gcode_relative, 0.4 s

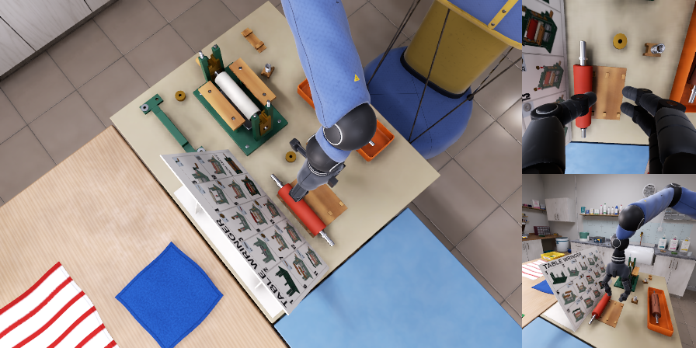R 812 -56 90, -2 0 -100, -99 17 1, 41, tips 0 -32 177, 15 31 178, -15 31 178. Base. Camera 1065 20 1107, -18 -18 -97, -63 77 -3

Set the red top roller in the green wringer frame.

G91 G1 X52.1 Y14.4 Z-13.4 A0.2 B0.5 C-0.5 S41.6
M100 (base) -0.1 -0.1 0.0
